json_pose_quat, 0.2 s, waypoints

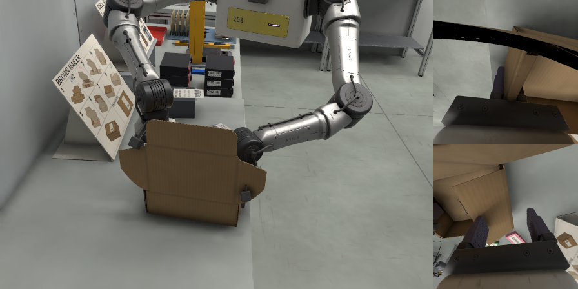R 625 -90 137, 1 0 -100, 21 -98 0, 74. L 579 137 30, 0 0 -100, 21 -98 0, 9. Base. Camera 1438 373 762, -80 -29 -53, -37 93 5
{"right": {"position": [0.625, -0.090, 0.137], "rotation": [0.001, 0.994, 0.105, 0.003], "gripper": 0.074}, "left": {"position": [0.579, 0.137, 0.030], "rotation": [0.002, -0.995, -0.103, -0.001], "gripper": 0.009}, "base": [0.000, 0.000, 0.000]}

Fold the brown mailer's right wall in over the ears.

{"right": {"position": [0.623, -0.086, 0.117], "rotation": [0.001, 0.994, 0.106, 0.003], "gripper": 0.090}, "left": {"position": [0.579, 0.137, 0.029], "rotation": [0.001, -0.995, -0.104, -0.002]}}
